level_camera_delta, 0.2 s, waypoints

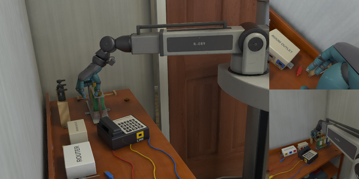R -229 510 1263, 1 100 0, -94 0 -34, 36, tips 20 23 122, 24 73 123, 7 73 122, -8 31 78, -18 32 70. Base. Camera 666, -2 37 93, 100 7 0

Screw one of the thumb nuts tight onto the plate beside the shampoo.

R498501517500495500501t494499500i500500500m500500500r500500500l501500500 B500500500
